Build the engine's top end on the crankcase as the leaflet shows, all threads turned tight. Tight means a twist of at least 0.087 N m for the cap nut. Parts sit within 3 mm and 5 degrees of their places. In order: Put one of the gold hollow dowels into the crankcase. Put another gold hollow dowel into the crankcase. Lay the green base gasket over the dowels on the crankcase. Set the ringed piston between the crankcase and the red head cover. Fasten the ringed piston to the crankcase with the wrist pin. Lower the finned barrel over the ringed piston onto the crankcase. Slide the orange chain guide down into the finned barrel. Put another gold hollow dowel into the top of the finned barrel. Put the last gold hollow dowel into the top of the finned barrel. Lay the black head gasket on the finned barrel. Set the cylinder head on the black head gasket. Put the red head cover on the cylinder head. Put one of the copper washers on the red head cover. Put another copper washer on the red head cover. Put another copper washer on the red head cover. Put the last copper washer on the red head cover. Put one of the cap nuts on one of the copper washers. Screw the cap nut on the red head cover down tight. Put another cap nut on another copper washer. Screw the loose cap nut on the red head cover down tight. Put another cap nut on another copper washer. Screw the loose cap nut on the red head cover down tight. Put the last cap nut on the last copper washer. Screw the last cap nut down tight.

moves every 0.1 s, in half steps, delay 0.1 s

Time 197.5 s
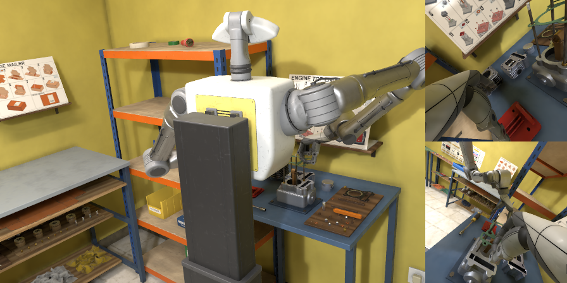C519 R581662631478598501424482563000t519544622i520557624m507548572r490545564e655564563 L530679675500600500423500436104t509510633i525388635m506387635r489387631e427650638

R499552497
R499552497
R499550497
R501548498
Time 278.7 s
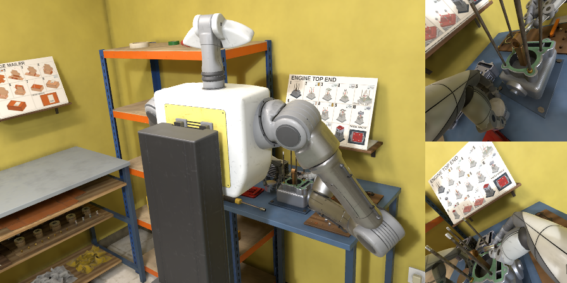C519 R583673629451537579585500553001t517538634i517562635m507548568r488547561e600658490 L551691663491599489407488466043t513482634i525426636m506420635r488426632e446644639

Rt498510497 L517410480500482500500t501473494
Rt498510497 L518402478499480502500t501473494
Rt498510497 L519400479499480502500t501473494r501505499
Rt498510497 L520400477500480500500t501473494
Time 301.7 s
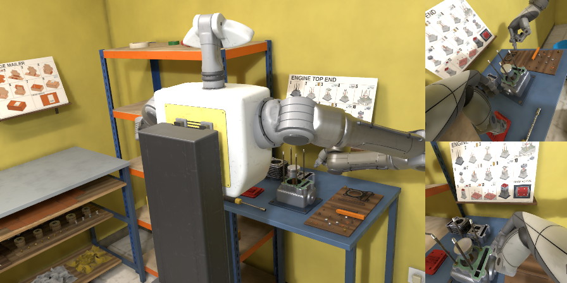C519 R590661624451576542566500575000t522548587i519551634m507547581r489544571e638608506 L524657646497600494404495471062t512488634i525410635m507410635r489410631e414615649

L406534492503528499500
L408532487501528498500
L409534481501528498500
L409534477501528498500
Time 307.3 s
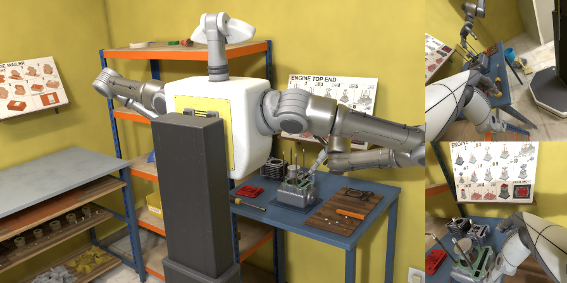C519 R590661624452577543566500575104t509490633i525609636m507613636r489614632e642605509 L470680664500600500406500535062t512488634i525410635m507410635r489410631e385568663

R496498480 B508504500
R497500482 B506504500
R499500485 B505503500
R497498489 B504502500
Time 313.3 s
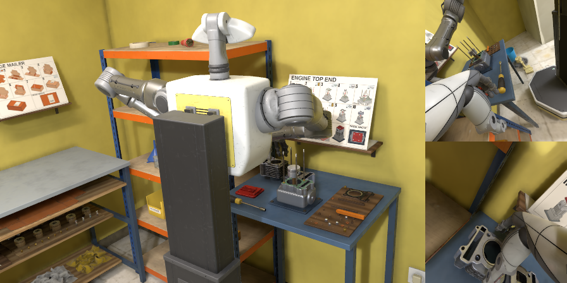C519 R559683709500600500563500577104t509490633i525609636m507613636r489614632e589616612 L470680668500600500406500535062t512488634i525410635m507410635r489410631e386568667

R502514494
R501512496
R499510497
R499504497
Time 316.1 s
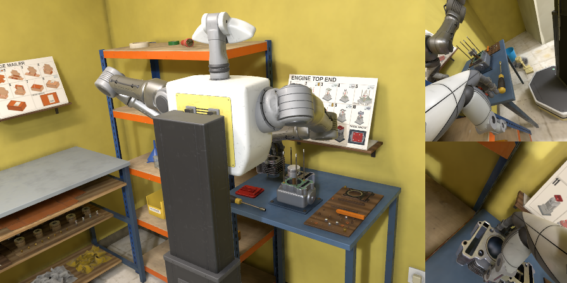C519 R553678700500600501558500581093t510497634i525608636m507606635r489606632e595615609 L470679668500600500406500535062t512488634i525410635m507410635r489410631e386568667

R495462477498470499500t500536499e536476493
R496460480500468500500t500536499e539472492
R496458480499468502500t500535499e537470489
R497458478499470502500t500535499e535470490
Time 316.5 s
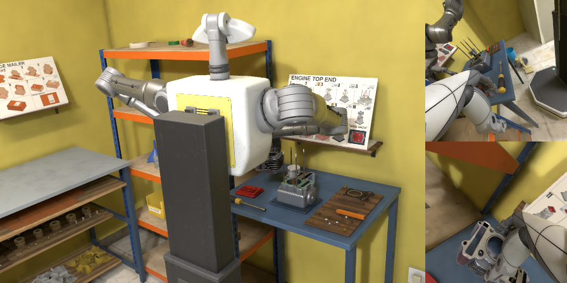C519 R552671696500600500537500593093t510497634i525608636m507606635r489606632e604610606 L470680669500600500406500535062t512488634i525410635m507410635r489410631e386568667

R497460478500470500500t500535499e533470490
R497460478500468500500t500535499e530470491
R499458479499468502500t499535499e531468489
R497460478499470502500t499535499e528466490
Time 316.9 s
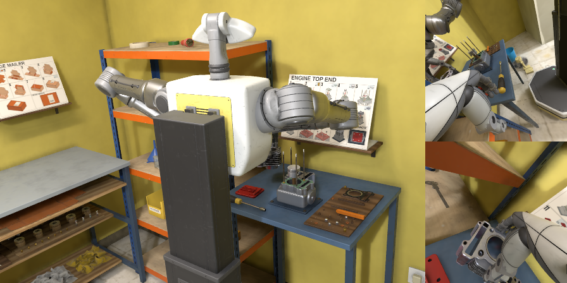C519 R551664692500600500514500599093t510497634i525608636m507606635r489606632e612604603 L470680668500600500406500535062t512488634i525410635m507410635r489410631e386568667

R496460480500470500500t499535499e526464492
R497460478500468500500t499535499e526462492
R499458479499468502500t499535499e527462488
R497458478499470502500t499535499e522462490
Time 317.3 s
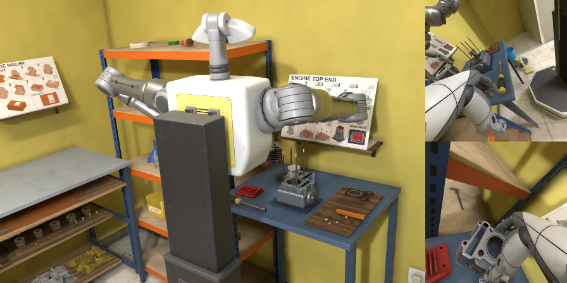C519 R551657688500600500490500600093t510497634i525608636m507606635r489606632e618597600 L470680668500600500406500535062t512488634i525410635m507410635r489410631e386568667

R496458480500470500500t499535499e519458494
R497460478500470500500t499535499e520456492
R499460479499470502500t499535499e517454493
R499460479499470502500t499535499e515452494
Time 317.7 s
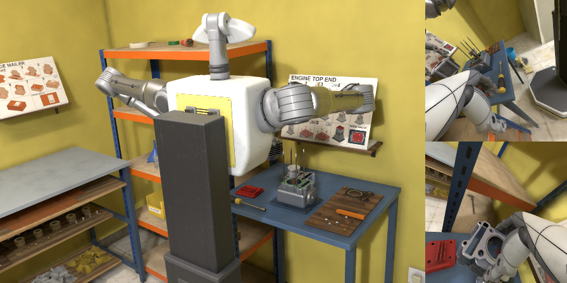C519 R550649683500600500468500595093t510497634i525608636m507606635r489606632e623588598 L470680668500600500406500535062t512488634i525410635m507410635r489410631e386568667

R499460479500470500500t499535499e512450495
R497460478500468500500t498535499e510454495
R496458480500468500500t498535499e508448496
R496458480500470500500t498535499e504444499
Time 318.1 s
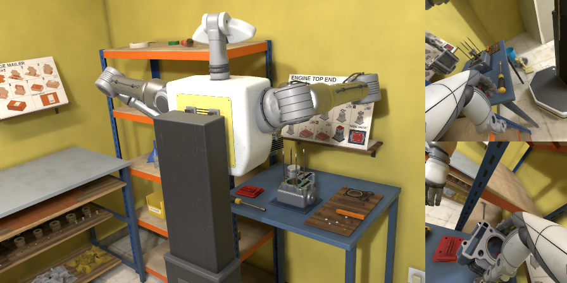C519 R549642680500600500446500584093t510497634i525608636m507606635r489606632e625578596 L470680668500600500406500535062t512488634i525410635m507410635r489410631e386568667

R499460479500470500500t498535499
R497460478499470502500t498535499
R497460478497470501500t498535499
R499458479498470499500t498535499
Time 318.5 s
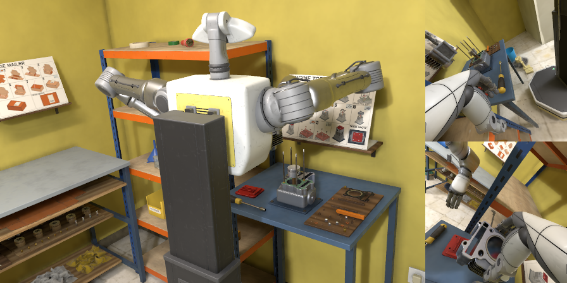C519 R548635675500600500428500569093t510497634i525608636m507606635r489606632e627568595 L470680668500600500406500535062t512488634i525410635m507410635r489410631e386568667

R499460479500470500500t498535499
R499462479500470500500t498535499
R501464477498470499500t498535499
R506470477498468499500t498535499
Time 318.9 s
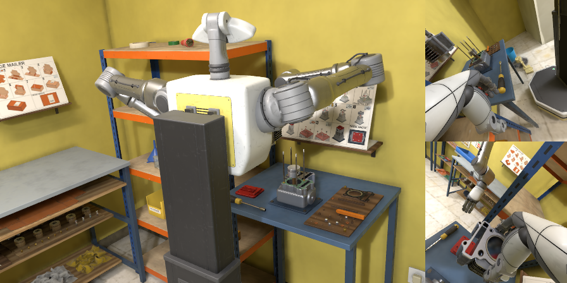C519 R548628671500600500414500550093t510497634i525608636m507606635r489606632e627563593 L470680668500600500406500535062t512488634i525410635m507410635r489410631e386568667

R508474475499468502500t497535499
R511478472499470502500t497535499i499484503
R516482470498470499500t497535499e503506497
R521488469498468499500t497535499e503508497
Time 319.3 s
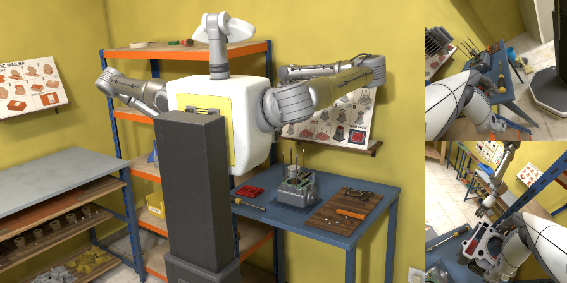C519 R550624666500600500404500528093t510498634i525608636m507606636r489606632e628565592 L470680668500600500406500535062t512488634i525410635m507410635r489410631e386568667

R523490469498468499500t497535499e503514497
R525494468498470499500t497535499e506518494
R525494468498470499500t497535499e503514497
R525494468498470499500t497535499e504508495
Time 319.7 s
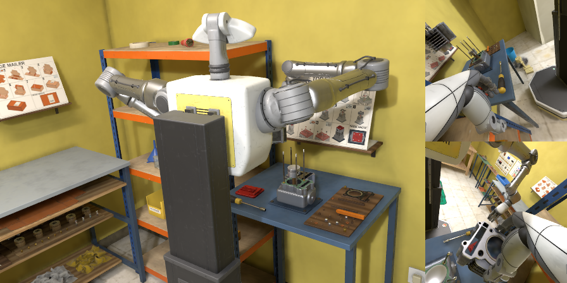C519 R556624660500600500400500505093t510497634i525608636m507606636r489606632e630568590 L470680668500600500406500535062t512488634i525410635m507410635r489410631e386568667

R526494466498470499500t497535499e503510497
R525492468498470499500t497535499e503510497
R525496468498468499500t497535499e500508500
R525496468498468499500t496535499e501506498
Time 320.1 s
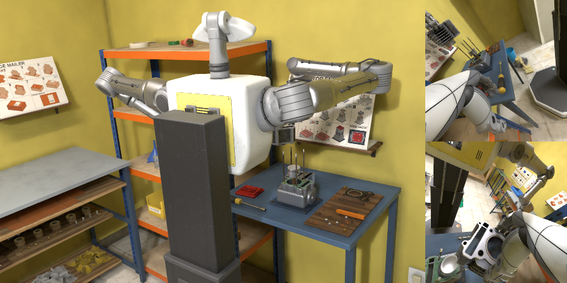C519 R561624654500600500402500481093t510497634i525608636m507606636r489606632e632569588 L470680668500600500406500535062t512488634i525410635m507410635r489410631e386568667

R526496466498470499500t496535499e501508498
R525492468500470500500t496535499e503502499
R526496466498470499500t496535499e499502502
R525494468499470497500t496535499e499500502
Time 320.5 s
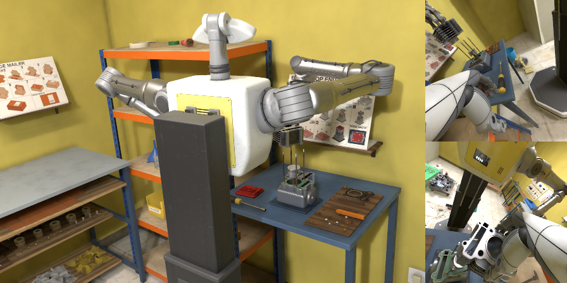C519 R566624647500600501409500459093t510497634i525608636m507606636r489606632e633570586 L470679668500600500406500535062t512488634i525410635m507410635r489410631e386568667

R525496468498468499500t496535499e499508502
R522494471498468499500t496535499e498500499
R519504473498470499500t496535499e496502505
R513512481499470497500t496535499
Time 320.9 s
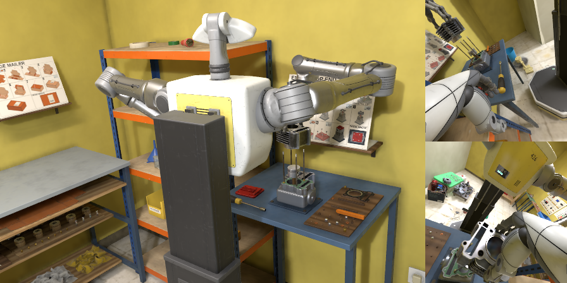C519 R571625642500600500420500440093t510497634i525608636m507606636r489606632e633571586 L470680668500600500406500535062t512488634i525410635m507410635r489410631e386568667

R506518489499472497500t496535499
R502518494498478499500t496535499i499484503m501487500
R501510496500486500500t495535499
R499502496500492500500t495535499r501493501
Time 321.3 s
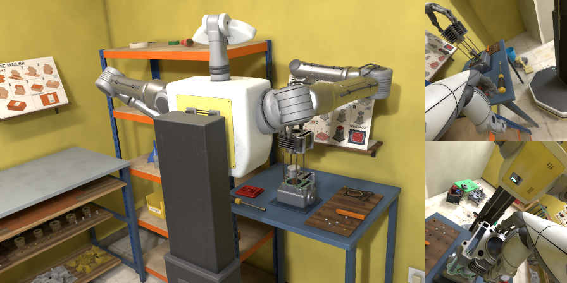C519 R572630641500600500433500426093t510497634i525608636m507606636r489606632e631575589 L470680669500600500406500535062t512488634i525410635m507410635r489410631e386568667

R500498494t495535499
Rt495535499
Rt495535499r500494501
Rt495535499i499485503
Rt495535499
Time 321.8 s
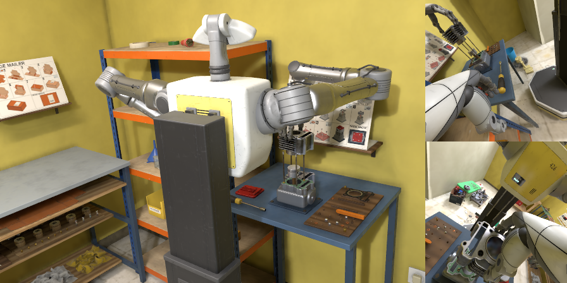C519 R572630641500600500434500425093t510497634i525608636m508606636r490606632e631575589 L470680668500600500406500535062t512488634i525410635m507410635r489410631e386568667

Rt495535499
R499494496t495535499
Rt495535499
Rt495535499
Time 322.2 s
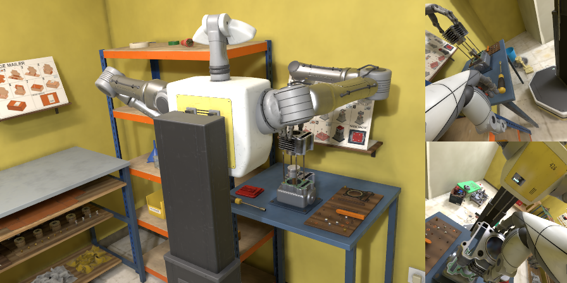C519 R572630640500600499434500425093t510497634i525608636m508606636r490606632e631575589 L470680668500600500406500535062t512488634i525410635m507410635r489410631e386568667

Rt495535499
R499494496t496535499
Rt496535499
Rt496535499
Rt496535499
Rt496535499
R499494496501498498500t496535499
R499494497499500497500t496535499
R496494499495500496500t496535499
R496496499495500496500t496535499
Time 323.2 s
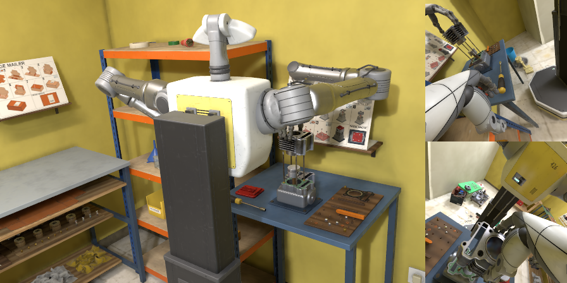C519 R572631641501600498434500425093t510497634i525608636m508606636r490606632e630575590 L470680668500600500406500535062t512488634i525410635m507410635r489410631e386568667

R496496499497500497500t496535499
R499494497497500495500t496535499m499487500
R499494497497500497500t496535499
Rt496535499
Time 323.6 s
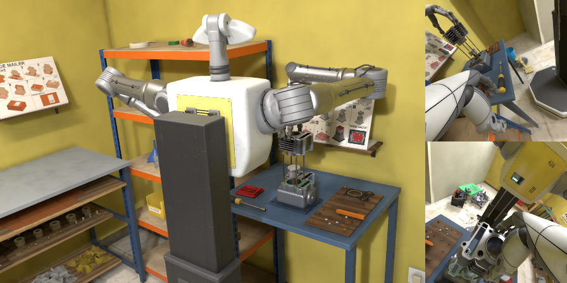C519 R572631641505600495434499425093t510497634i525608636m507606636r490606632e628575592 L470680668500600500406500535062t512488634i525410635m507410635r489410631e386568667

Rt496535499
R499494496501502498500t496535499
Rt496535499
R499492496500500500500t496535499
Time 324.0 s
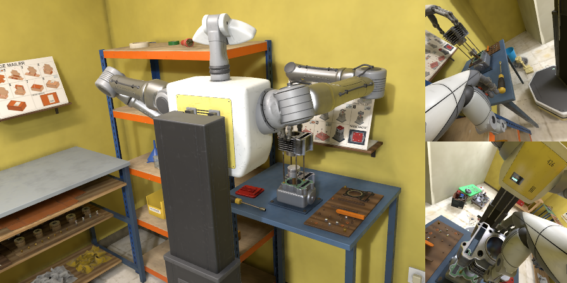C519 R571631641505600494434499425093t510497634i525608636m507606636r489606632e628575592 L470680668500600500406500535062t512488634i525410635m507410635r489410631e386568667

Rt496535499
Rt496535499
Rt496535499
Rt496535499
R499494497498498499500t496535499
R499496497497498497500t496535499
Rt496535499
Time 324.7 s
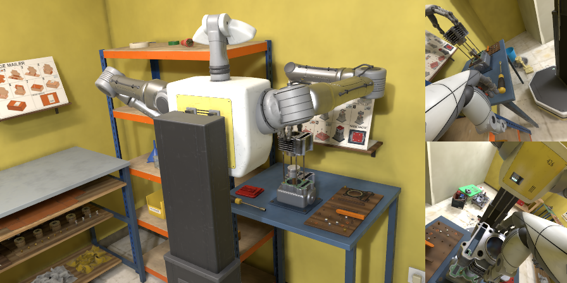C519 R571631641506600493434498425093t510497634i525608636m507606636r489606632e628575593 L470680668500600500406500535062t512488634i525410635m507410635r489410631e386568667

R499498496t496535499
R499502496t496535499
R499504496t496535499
R499504496500500500500t496535499
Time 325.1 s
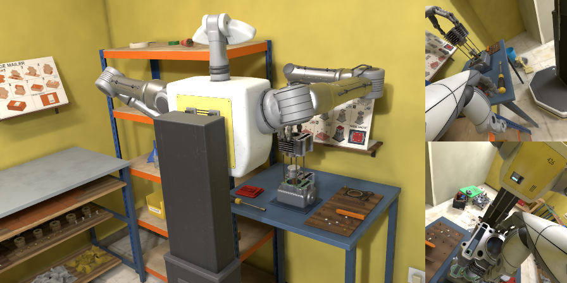C519 R571633641507600493434499425093t510497634i525608636m507606636r489606632e627576594 L470680668500600500406500535062t512488634i525410635m507410635r489410631e386568667

R499504497t496535499
R501504498t496535499
R501504496t496535499
R499504496t496535499e497502503
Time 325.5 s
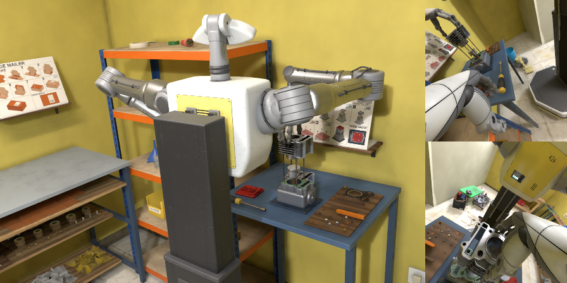C519 R571635641507599492434498425093t510497634i525608636m507606636r489606632e627577594 L470680668500600500406500535062t512488634i525410635m507410635r489410631e386568667

R499504496t496535499e497504503
R499506496t496535499e497506503
R499506497t496535499e497506503
R499504497t496535499e497504503
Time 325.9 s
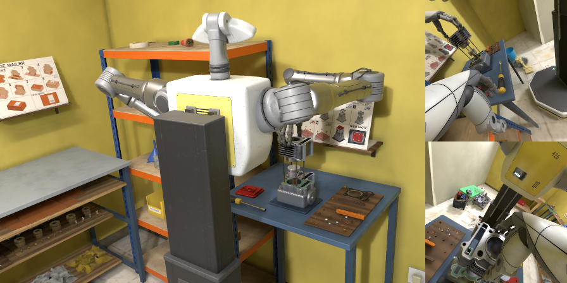C519 R571638641507599492434498425093t510497634i525608636m507606636r489606632e627578594 L470680668500600500406500535062t512488634i525410635m507410635r489410631e386568667

R499504496t495535499e497506503
R499504496t495535499e496502505
R499504496t495535499
R499504496t495535499
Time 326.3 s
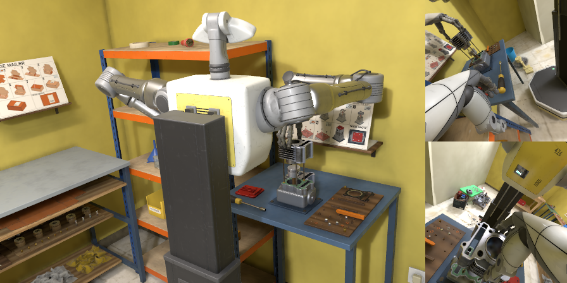C519 R571640641507599492434498425093t510497634i525608636m507606636r489606632e627580594 L470680668500600500406500535062t512488634i525410635m507410635r489410631e386568667

R499504496t495535498m501488499
R499504496t495535498
R499504497t495535499
R499504497t495536499
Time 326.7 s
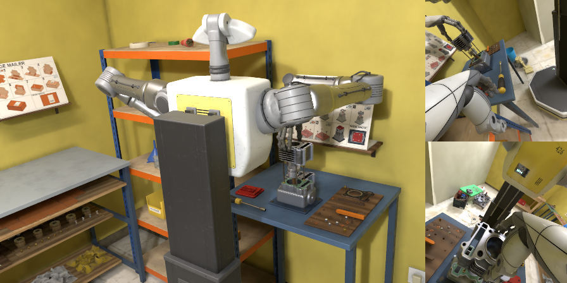C519 R571643641507599492434499425093t510497634i525607636m508606636r490606632e627581594 L470680668500600500406500535062t512488634i525410635m507410635r489410631e386568667

R499504496t496536499
R499504496t496536499
R499504496t496536499i498486503
R499504497t496536499
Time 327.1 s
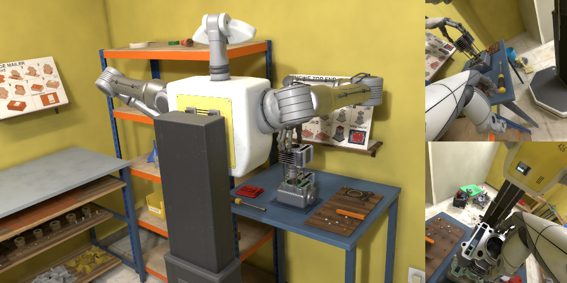C519 R571645641507599492434498425093t510497634i525607636m508606636r490606632e627583594 L470680668500600500406500535062t512488634i525410635m507410635r489410631e386568667

R499504497t496536499
R501504496t496536499
R499494496t496536499m499488500
Rt496536499
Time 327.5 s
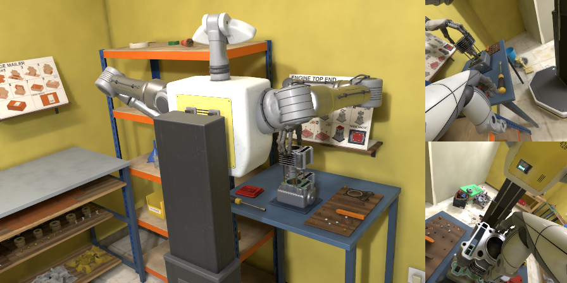C519 R571647641506599492435498424093t510497634i525607636m508605635r490606632e627584594 L470680668500600500406500535062t512488634i525410635m507410635r489410631e386568667

Rt496536499
R499494497t496536499
Rt496536499
Rt496536499
Rt496536499i499487502
Rt496536499
Rt496536499
Rt496536499
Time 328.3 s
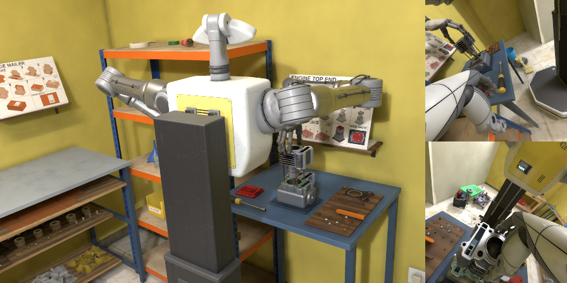C519 R571646641506599492435498424093t510497633i525607636m507605636r490606632e626583594 L470680668500600500406500535062t512488634i525410635m507410635r489410631e386568667

Rt496536499 Lt500502501i500497501m500504499r500501500
Rt496537499 Lt498508501i497490501m499522489r499515496
Rt496537499 Lt497516501i494484501m499538469r499537479
Rt496536499 Lt497518499i494486500m500536452r500545453
Rt496537499 Lt498514498i495488498r500530449
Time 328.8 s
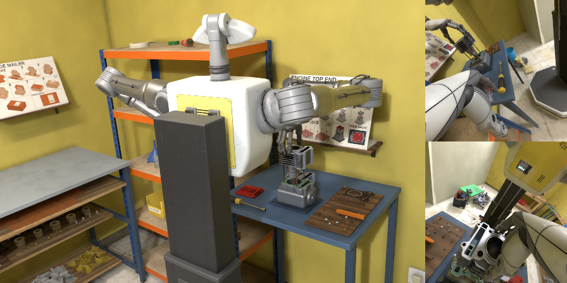C519 R571646641506599492435498424093t510497633i525607636m507605636r490606632e626583594 L470680668500600500406500535067t510503635i519394636m505448605r488447609e386568667

Rt496537499 Li497494498r501511466
Rt496537499 Lm501502493r501500484
Rt496537499 Lm500500495
Rt496537499
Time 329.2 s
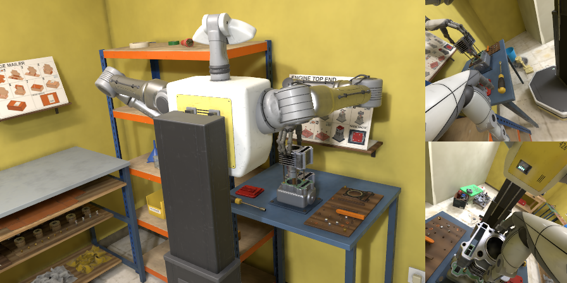C519 R571646641506599492435498424093t510497633i525607636m507605636r490606632e626583594 L470680668500600500406500535073t509510633i517388634m507454583r489457573e386568667

Rt496537499
Rt496537499
Rt497537499 L508498496503500497500
Rt497537499 L525498494507500492500
Rt497537499 L547500490511500487500
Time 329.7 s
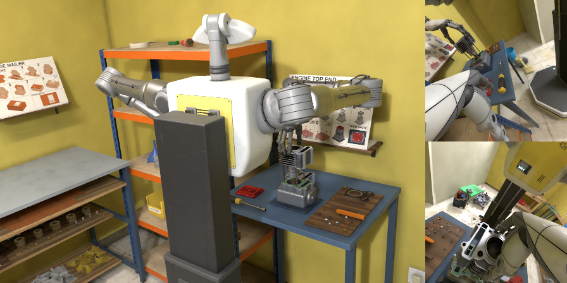C519 R571646641506599492435498424093t510497633i525607636m507605636r490606632e626583594 L472680668502600502406501535074t509510633i516388634m506453581r489457572e386570666

Rt497537499 L569500487517500480500
Rt497537499 L583498485521500473500
Rt497537499 L589498485524500470500
Rt497537499 L590498487525498468500
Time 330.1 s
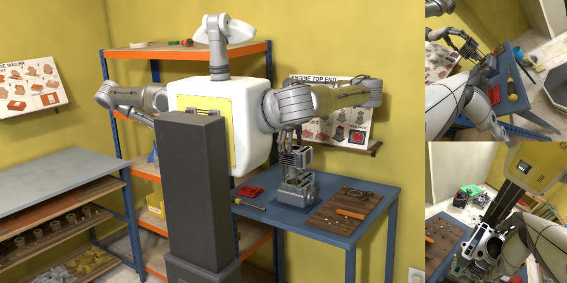C519 R571646641506599492434498424093t510497633i525607636m507605636r490606632e626584594 L488680667517598514408511537074t509510633i516388634m506453581r489457572e382593661

Rt497537499 L590500487525498468500
Rt497537499 L590502483526500471500
Rt497537499 L590504477526500471500
Rt497537499 L584504468524500470500
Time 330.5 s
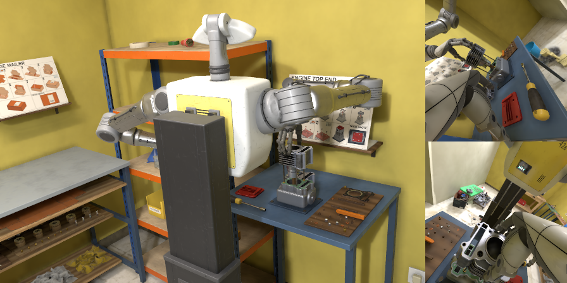C519 R571646641506599492435498424093t510497633i525607636m507605636r490606632e626583594 L509680665538587531411524540074t509510633i516388634m506453581r489457572e385625647

Rt497537499 L581506459524500470500
Rt497537499 L578510448524500470500
Rt497537499 L572512439524498470500
Rt497537499 L570512432524498470500
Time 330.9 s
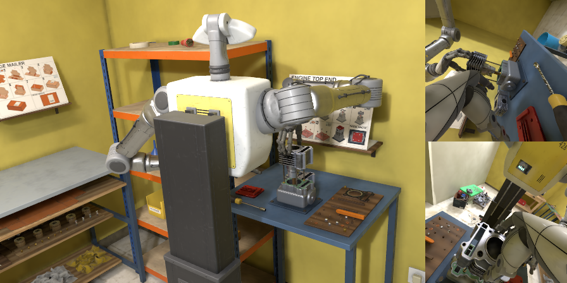C519 R571646641506599492435498424093t510497633i525607636m507605636r490606632e626583594 L527681656555570545418535545074t509510633i516388634m506453581r489457572e396650625

Rt497537499 L569514430524500470500
Rt497537499i499488502 L563514436524500472500
Rt497537499 L556512445520500477500
Rt497537499 L546510462514500483500
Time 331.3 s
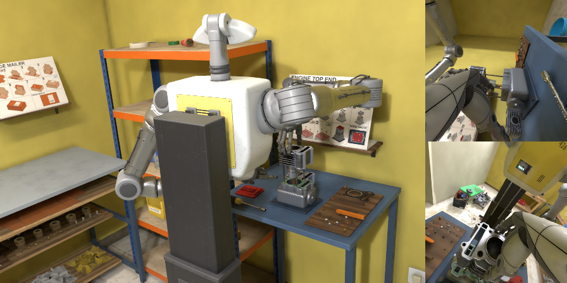C519 R571646641506599492435498424093t510497633i525607636m507605636r490606632e626584594 L542684643567548556426544551074t509510633i516388634m506453581r489457572e409663602

Rt497537499 L536510486508502490500
Rt497537499 L524510504
Rt497537499 L519506513501500498500
Rt497537499 L513504511
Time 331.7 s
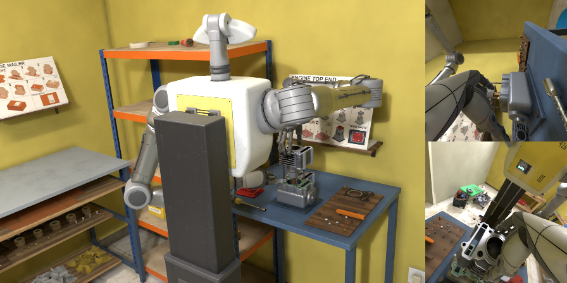C519 R571646641506599492434498424093t510497633i525607636m507605636r490606632e626584594 L549686641570541558429545554074t509510633i516388634m506453581r489457572e415666600

Rt497537499 L507502504
Rt497537499 L502500501
Rt497537499 L500498500
Rt497537499
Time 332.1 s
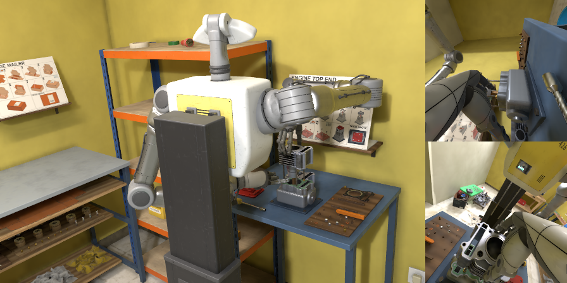C519 R571646641506599492434498425093t510497633i525607636m507605636r490606632e626584594 L551686642570541558429546554074t509510633i516388634m506453581r489457572e416667601

Rt497537499
Rt497537499
Rt497537499
Rt497537499
Rt497537499
Rt497537499
Rt497537499
Rt497537499
Rt497537499
Rt498537499
Rt498537499
Rt498537499
Rt498537499
Rt498537499
Rt498537499
Rt498537499
Rt498537499
Rt498537499
Rt498537499
Rt498537499
Rt498537499
Rt498537499
Rt498537499
Rt498537499
Rt498537499
Rt498537499
Rt498537499
Rt498537499
Rt498537499
Rt498537499
Rt498537499
Rt498537499
Rt498537499
Rt498537499i499489502
Rt498537499
Rt498537499
Rt498537499
Rt498537499
Rt498537499
Rt498537499
Rt498537499
Rt498537499
Rt498537499
Rt498538499
Rt498538499
Rt498538499
Rt498537499
Rt498537499
Rt498538499
Rt498538499
Rt498538499
Rt498538499
Rt499538499
Rt499538499
Rt499538499
Rt499538499
Rt499538499
Rt499538499
Rt499538499
Rt499538499
Rt499538499
Rt499538499
Rt499538499
Rt499538499
Rt499538499
Rt499538499
Rt499538499
Rt499538499
Rt499538499
Rt499538499
Rt499538499
Rt499538499
Rt499538499
Rt499538499
Rt499538499
Rt499538499
Rt499538499
Rt499538499
Rt499538499
Rt499538499
Rt499538499 L501500498
Rt499538499 L505504497
Rt499538499 L511506497
